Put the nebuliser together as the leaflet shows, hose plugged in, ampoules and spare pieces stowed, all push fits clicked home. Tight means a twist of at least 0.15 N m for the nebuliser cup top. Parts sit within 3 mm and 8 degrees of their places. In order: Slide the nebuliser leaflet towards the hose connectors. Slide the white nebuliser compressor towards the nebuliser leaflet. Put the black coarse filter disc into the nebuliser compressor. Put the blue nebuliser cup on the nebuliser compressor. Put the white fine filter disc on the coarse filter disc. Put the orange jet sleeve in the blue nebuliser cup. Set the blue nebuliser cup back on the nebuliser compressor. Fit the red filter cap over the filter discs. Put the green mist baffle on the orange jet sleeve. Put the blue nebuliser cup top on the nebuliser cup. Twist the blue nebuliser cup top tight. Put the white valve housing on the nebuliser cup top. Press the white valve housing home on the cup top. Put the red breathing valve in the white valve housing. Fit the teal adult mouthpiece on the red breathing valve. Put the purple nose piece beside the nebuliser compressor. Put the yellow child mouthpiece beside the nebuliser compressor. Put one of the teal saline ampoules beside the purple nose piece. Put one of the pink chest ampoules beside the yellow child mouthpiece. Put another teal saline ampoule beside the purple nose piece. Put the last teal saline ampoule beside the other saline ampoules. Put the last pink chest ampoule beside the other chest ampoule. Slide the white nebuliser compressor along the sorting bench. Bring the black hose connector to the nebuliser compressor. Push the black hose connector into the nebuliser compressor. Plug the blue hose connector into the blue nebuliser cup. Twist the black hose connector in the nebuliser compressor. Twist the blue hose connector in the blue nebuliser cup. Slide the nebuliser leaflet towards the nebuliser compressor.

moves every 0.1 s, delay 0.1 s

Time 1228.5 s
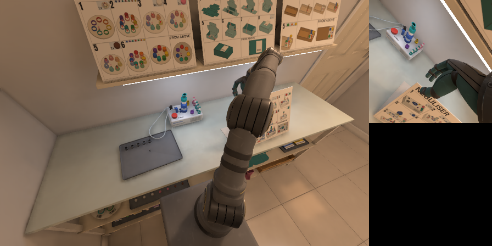C549 R566604389507598482465520592026t513520605i520559605m506558605e536556307 E481549

R506515499
hold
hold
R500501501
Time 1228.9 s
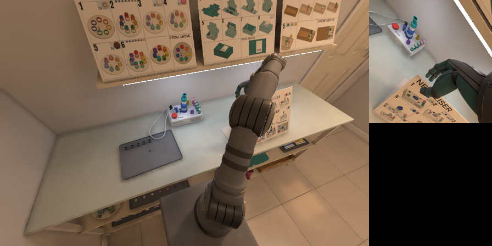C549 R571609388507598481463521591026t513520605i520559605m506558605e538558309 E481549

hold
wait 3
R499502501
R498503503
R497505505
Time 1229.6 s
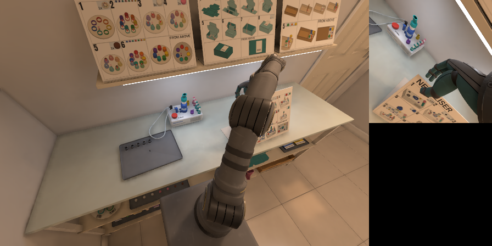C549 R572610388508598481464521591026t513520605i520559605m506558605e538558309 E481549

R497507505500501500500
R498511504
R499515502
R499517501
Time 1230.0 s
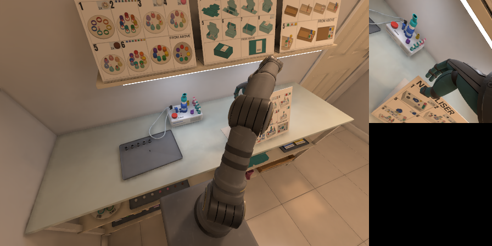C549 R571612389507598481464521591026t513520605i520559605m506558605e538558310 E481549

R499517500
R500514500
R500512500
hold
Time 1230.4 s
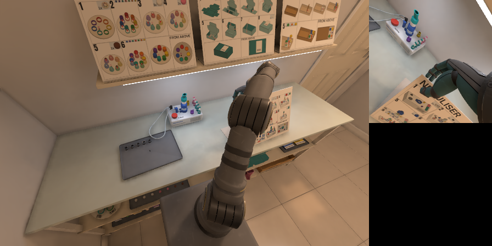C549 R571617389507598481464521591026t513520605i520559605m506558605e538558310 E481549

hold
hold
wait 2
Rt500506500i500496500m500495500
hold
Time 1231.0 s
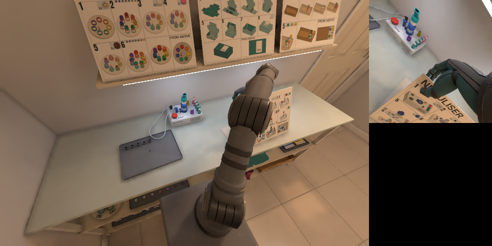C549 R571619389507598481464521591026t513520605i520559605m506558605e538559310 E481549

Ri500495500m500494500
Rt500505500i500495500m500494500
Rt500505500i500495500m500494500
Rt500505500i500495500m500494500
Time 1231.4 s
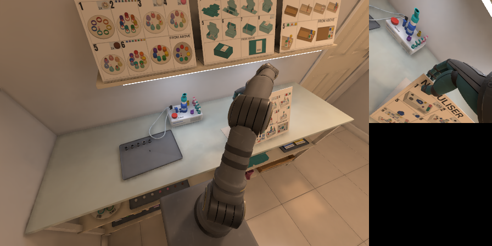C549 R571619389507598481464521591014t513526605i520553605m506552606e538559310 E481549

Rt500505500i500495500m500494500
Rt499505500i500495500m500494500
Rt499505500i500495500
Rt500500499i500495500m500499499
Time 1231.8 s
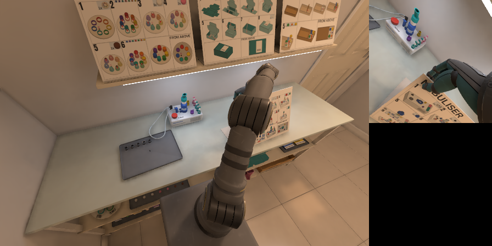C549 R571619389507598481464521591003t513531605i520548605m506545606e538559310 E481549

Rt501509497i499497499m499495497
Rt503524489i498491495m498488493
Rt505535480i496485492m498482489
Rt505537477i496483491m497481488
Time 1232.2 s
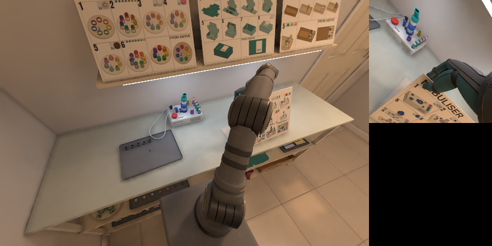C549 R571619389507598481464521591000t513533604i520544605m506544606e538559310 E481549

Rm496480487
Rt505534478
R497499501i496482490
R493499501
R487498502
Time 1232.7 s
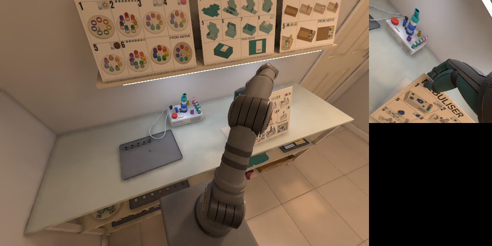C549 R571619389507598481464521591000t513535604i519545605m506544606e538559310 E481549

R480498502
R475498502501501500500
R470499502
R466499502500502500500
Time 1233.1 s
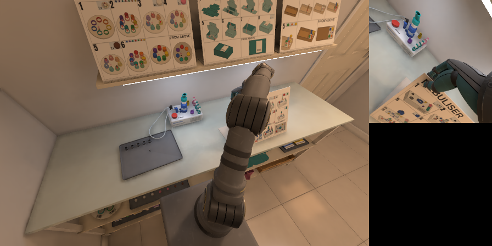C549 R566619390507598481464521591000t513535604i520545605m506544606e536557309 E481549

R462499503
R459499503
R458499504500501500500
R457499504500502500500
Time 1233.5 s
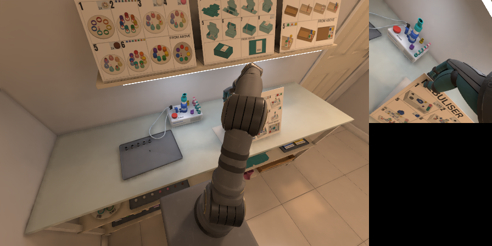C549 R554619391507598481466521592000t513535604i520545605m506544606e532555306 E481549

R456499503
R456499503500502500500
R457499503
R459499504500502500500
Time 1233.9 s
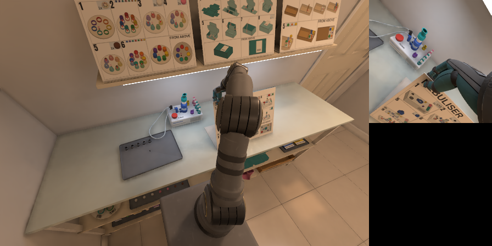C549 R541619392507598480468521592000t513535604i520545605m506544606e527553304 E481549

R461499503
R464499503
R468499502500501500500t505533479m497479486
R473500502
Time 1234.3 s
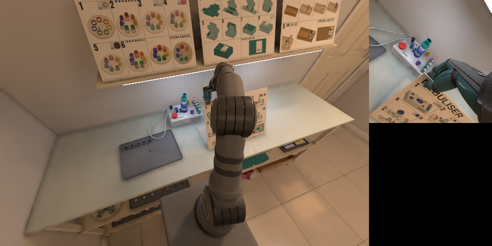C549 R530618393507598480469521593000t513535604i520545605m506544606e524553303 E481549

R478501502
R484501501
hold
hold
